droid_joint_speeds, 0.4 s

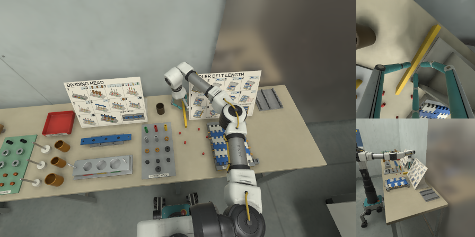R joints 90 15 -90 50 -102 95 -55, 686 -110 48, 0 -22 -98, 0 -98 22, 32, tips 0 -22 200, 19 11 200, -19 11 199. Torso joints 366. Base. Head -6 60. Camera 71 -12 994, 49 -5 -87, -10 -99 0

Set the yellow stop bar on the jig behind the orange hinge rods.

[-0.04, 0.01, -0.01, 0.00, -0.01, -0.04, 0.01, 0.82, 0.000, 0.000, 0.000, 0.000, 0.000, 0.000, 0.000, 0.000, 0.000, 0.000, 0.000, 0.000, 0.000, 0.00, 0.00]
